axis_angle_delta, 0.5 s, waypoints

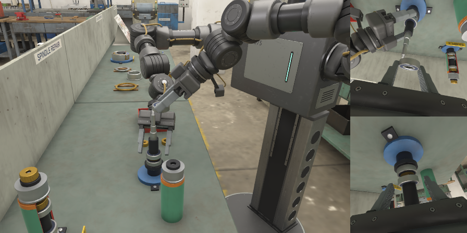R 592 -17 912, 45 55 -71, -77 63 0, 70. L 583 16 1077, 55 -44 -71, 63 78 0, 45. Base. Camera 909 568 1353, -50 -75 -44, -84 55 2

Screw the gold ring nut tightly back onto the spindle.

right position: -1.6 -1.9 0.2; rotation: -0.84 -0.28 0.47 0.1
left position: 1.2 -2.7 0.0; rotation: -0.59 -0.80 0.11 0.3; gripper: 3.6
base: 0.0 0.0 0.0
